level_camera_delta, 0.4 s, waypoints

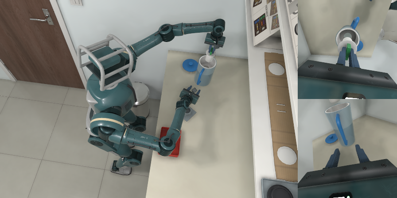R 293 1401 896, 47 40 78, 85 1 -52, 50. L 388 1227 1072, 0 100 1, -95 0 31, 11. Base. Camera 1548, 0 86 51, 100 0 0

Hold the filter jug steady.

R513511543509502493500 L500500500500500500489 B500500500
